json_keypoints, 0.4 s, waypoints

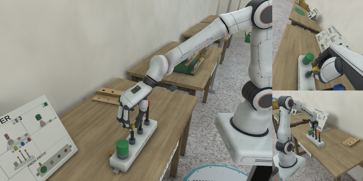R 627 106 148, 5 5 -100, 86 50 7, 12, tips 22 48 176, 34 81 178, 9 83 177, -14 61 80, -31 59 73. Base. Camera 585 794 697, 3 -88 -48, -100 -4 1
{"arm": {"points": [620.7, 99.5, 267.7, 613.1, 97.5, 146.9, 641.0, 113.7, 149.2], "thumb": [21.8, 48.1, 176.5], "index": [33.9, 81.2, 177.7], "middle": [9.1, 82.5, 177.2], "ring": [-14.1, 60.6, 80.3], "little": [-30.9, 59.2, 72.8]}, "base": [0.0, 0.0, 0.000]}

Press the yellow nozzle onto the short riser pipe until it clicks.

{"arm": {"points": [619.4, 99.2, 249.3, 616.5, 99.9, 128.9, 633.9, 110.1, 130.2], "thumb": [25.6, 86.4, 160.9], "index": [30.4, 62.9, 170.0], "middle": [8.0, 65.1, 168.8], "ring": [-14.9, 60.7, 79.2], "little": [-30.4, 58.8, 72.8]}, "base": [0.0, 0.4, 0.000]}
